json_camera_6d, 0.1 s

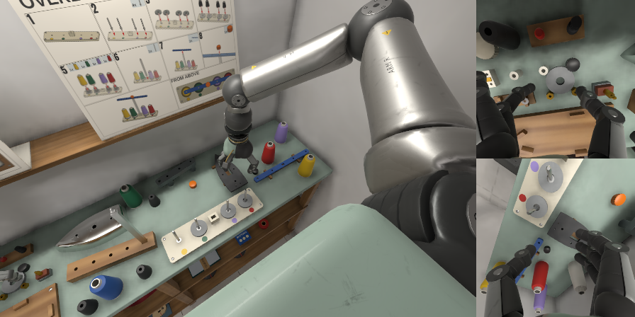R 2 28 749, 1 60 80, -94 -28 21, 65, tips 0 -42 145, 23 40 147, 0 40 146, -23 39 147. L -692 360 614, -5 52 85, 95 -25 21, 67, tips 0 43 145, 23 -102 129, 0 -41 147, -23 -102 129. Base. Camera 753, 0 -63 -78
{"right": {"position": [0.002, 0.028, 0.749], "rotation": [-0.350, 0.753, -0.557, -0.937, -0.277, 0.215], "gripper": 0.065, "thumb": [0.000, -0.042, 0.145], "index": [0.023, 0.040, 0.147], "middle": [0.000, 0.040, 0.146], "ring": [-0.023, 0.039, 0.147]}, "left": {"position": [-0.692, 0.360, 0.614], "rotation": [-0.321, -0.818, 0.478, 0.946, -0.247, 0.211], "gripper": 0.067, "thumb": [0.000, 0.043, 0.145], "index": [0.023, -0.102, 0.129], "middle": [0.000, -0.041, 0.147], "ring": [-0.023, -0.102, 0.129]}, "base": [0.000, 0.000, 0.000]}

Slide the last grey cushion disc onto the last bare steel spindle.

{"right": {"position": [0.002, 0.028, 0.749], "rotation": [-0.350, 0.753, -0.557, -0.937, -0.277, 0.215], "gripper": 0.064, "thumb": [0.000, -0.042, 0.145], "index": [0.023, 0.041, 0.147], "middle": [0.000, 0.040, 0.146], "ring": [-0.023, 0.039, 0.147]}, "left": {"position": [-0.691, 0.360, 0.615], "rotation": [-0.321, -0.818, 0.478, 0.945, -0.247, 0.212], "gripper": 0.067, "thumb": [0.000, 0.044, 0.145], "index": [0.023, -0.102, 0.129], "middle": [0.000, -0.041, 0.147], "ring": [-0.023, -0.102, 0.130]}, "base": [0.000, 0.000, 0.000]}
